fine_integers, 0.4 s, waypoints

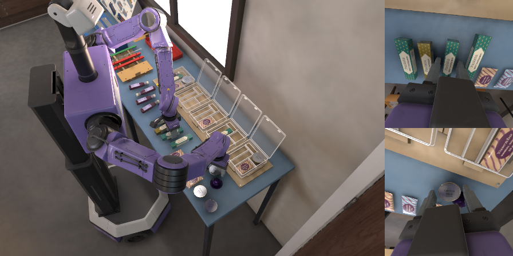R 461 -283 32, 0 0 -100, 75 -66 0, 67. L 323 -36 27, 0 0 -100, 22 -98 0, 40. Base. Camera 216 -845 1186, 14 56 -81, 97 -26 -1
46085,-28307,3215,28617,12879,-50,6705,32255,-3605,2701,31207,3431,9,4009,0,0,0

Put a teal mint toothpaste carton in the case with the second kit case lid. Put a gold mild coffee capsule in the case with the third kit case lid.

46101,-28335,3483,28620,12879,-46,4705,32266,-3634,2984,31194,3567,5,2009,-4,1,-2
